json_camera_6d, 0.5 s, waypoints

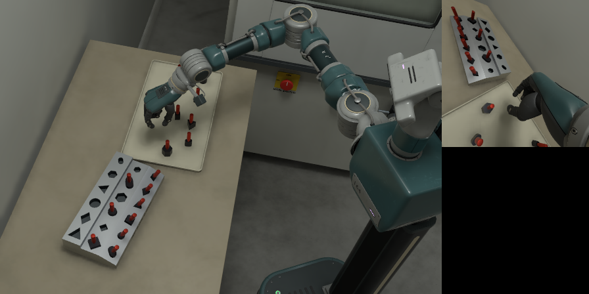R -182 -68 1676, -11 61 78, -94 20 -28, 11, tips 15 28 125, 15 65 125, 6 43 74, -10 40 66, -21 40 59. Base. Camera 2213, 10 -61 -79
{"arm": {"position": [-0.182, -0.068, 1.676], "rotation": [0.329, 0.765, -0.554, -0.938, 0.198, -0.284], "gripper": 0.011, "thumb": [0.015, 0.028, 0.125], "index": [0.015, 0.065, 0.125], "middle": [0.006, 0.043, 0.074], "ring": [-0.010, 0.040, 0.066], "little": [-0.021, 0.040, 0.059]}, "base": [0.000, 0.000, 0.000]}

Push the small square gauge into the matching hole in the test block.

{"arm": {"position": [-0.133, -0.142, 1.778], "rotation": [0.571, 0.685, -0.452, -0.814, 0.404, -0.417], "gripper": 0.011, "thumb": [0.015, 0.028, 0.125], "index": [0.015, 0.066, 0.125], "middle": [0.007, 0.043, 0.073], "ring": [-0.010, 0.040, 0.066], "little": [-0.022, 0.040, 0.059]}, "base": [0.000, 0.000, 0.000]}
